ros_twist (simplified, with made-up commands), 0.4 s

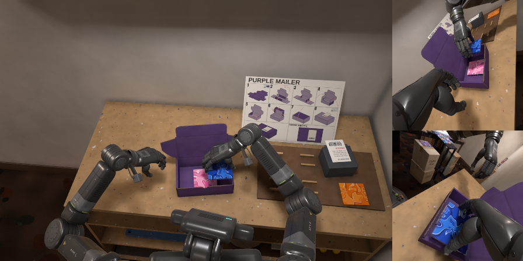R 510 -63 120, 0 2 -100, -4 100 2, 95, tips 15 -10 124, 21 100 125, 4 100 125, -13 100 121, -27 91 109. L 479 184 172, 6 -7 -100, -60 80 -9, 37, tips 15 -21 125, 21 -72 125, 4 -73 125, -12 -73 122, -28 -75 109. Base. Camera -202 -14 1241, 63 3 -77, -1 -100 -5

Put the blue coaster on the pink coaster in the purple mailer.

right_twist: {linear: {x: 0.015, y: 0.093, z: -0.007}, angular: {x: 0.00, y: 0.00, z: 0.00}}
right_gripper: {position: 0.080}
right_thumb: {thumb_x: 0.000, thumb_y: 0.000, thumb_z: 0.000}
right_index: {index_x: 0.000, index_y: 0.000, index_z: 0.000}
right_middle: {middle_x: 0.000, middle_y: 0.000, middle_z: 0.000}
right_ring: {ring_x: 0.000, ring_y: 0.000, ring_z: 0.000}
right_little: {little_x: 0.000, little_y: 0.000, little_z: 0.000}
left_twist: {linear: {x: 0.000, y: 0.003, z: -0.001}, angular: {x: 0.00, y: 0.00, z: 0.00}}
left_gripper: {position: 0.036}
left_thumb: {thumb_x: 0.000, thumb_y: 0.000, thumb_z: 0.000}
left_index: {index_x: 0.000, index_y: 0.000, index_z: 0.000}
left_middle: {middle_x: 0.000, middle_y: 0.000, middle_z: 0.000}
left_ring: {ring_x: 0.000, ring_y: 0.000, ring_z: 0.000}
left_little: {little_x: 0.000, little_y: 0.000, little_z: 0.000}
cmd_vel: {linear: {x: 0.000, y: 0.000}, angular: {z: 0.000}}
